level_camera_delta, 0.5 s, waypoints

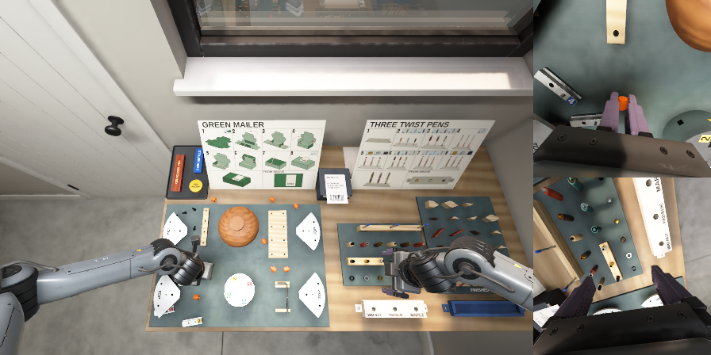R 359 783 4, 0 100 0, -17 0 -98, 94. L -220 931 12, 0 100 0, 99 0 -14, 16. Base. Head 0 69. Camera 1812, 0 93 36, 100 0 0

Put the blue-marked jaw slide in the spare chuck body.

R500500500 L500501500500500500515 B500500500
